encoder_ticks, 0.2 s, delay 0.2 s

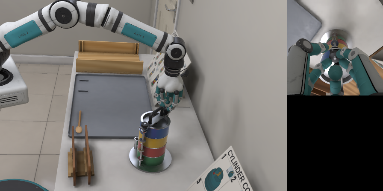R joints 32 50 60 0 70 95, 644 -368 233, 0 0 -100, -61 -79 0, 32, tips 0 -34 147, 16 -4 147, 10 13 146, 13 -17 93, -15 -4 146. Torso joints 697. Base. Camera -69 -1286 997, 46 71 -53, 87 -49 9
2414,2614,2726,2046,2849,3132,32,0,-34,147,16,-4,147,10,13,146,13,-17,93,-15,-4,146,697,0,0,2048

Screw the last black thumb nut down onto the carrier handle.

2415,2614,2723,2049,2856,3473,34,0,-35,147,15,-3,146,9,16,148,13,-17,93,-16,-8,147,697,0,0,2048
